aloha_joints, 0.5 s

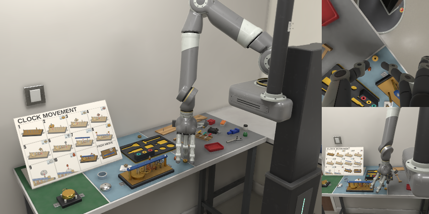R joints -29 51 20 131 -96 17 -11, 294 269 928, 0 0 -100, -77 64 0, 30, tips 0 -28 176, 30 122 159, 0 26 178, -30 124 157. Torso joints 983. Camera -691 1082 1599, 78 -53 -34, -56 -83 0
[-0.503, 0.886, 0.344, 2.295, -1.676, 0.300, -0.194, 0.20, 0.000, -0.028, 0.176, 0.030, 0.122, 0.159, 0.000, 0.026, 0.178, -0.030, 0.124, 0.157, 0.983]

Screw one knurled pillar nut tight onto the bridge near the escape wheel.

[-0.510, 0.951, 0.333, 2.268, -1.826, 0.311, -0.063, 0.20, 0.000, -0.027, 0.176, 0.030, 0.125, 0.156, 0.000, 0.025, 0.178, -0.030, 0.124, 0.157, 0.982]
